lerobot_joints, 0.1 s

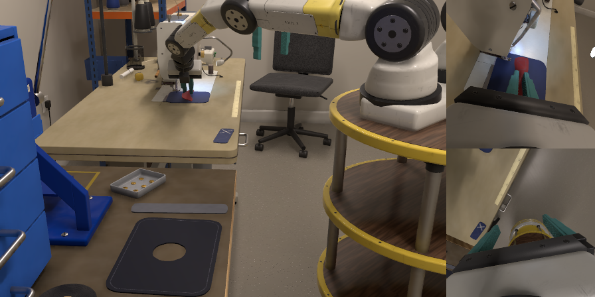R joints -19 34 -1 98 -11 51 26, 593 -1 954, 0 0 -100, 0 -100 0, 110. L joints 12 81 25 40 1 35 -60, 921 70 788, 47 -45 -76, -69 -72 1, 11. Camera -452 1124 1224, 70 -62 -36, -66 -75 0
{"right_j1.pos": -19.2, "right_j2.pos": 34.3, "right_j3.pos": -0.7, "right_j4.pos": 98.0, "right_j5.pos": -10.8, "right_j6.pos": 51.0, "right_j7.pos": 25.6, "right_grip.pos": 100, "left_j1.pos": 11.9, "left_j2.pos": 80.9, "left_j3.pos": 25.2, "left_j4.pos": 39.9, "left_j5.pos": 1.0, "left_j6.pos": 34.9, "left_j7.pos": -60.0, "left_grip.pos": 10}

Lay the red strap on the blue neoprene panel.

{"right_j1.pos": -19.1, "right_j2.pos": 34.3, "right_j3.pos": -0.7, "right_j4.pos": 98.0, "right_j5.pos": -10.8, "right_j6.pos": 51.0, "right_j7.pos": 25.5, "right_grip.pos": 100, "left_j1.pos": 11.7, "left_j2.pos": 82.0, "left_j3.pos": 25.2, "left_j4.pos": 38.9, "left_j5.pos": 1.0, "left_j6.pos": 34.7, "left_j7.pos": -60.2, "left_grip.pos": 10}
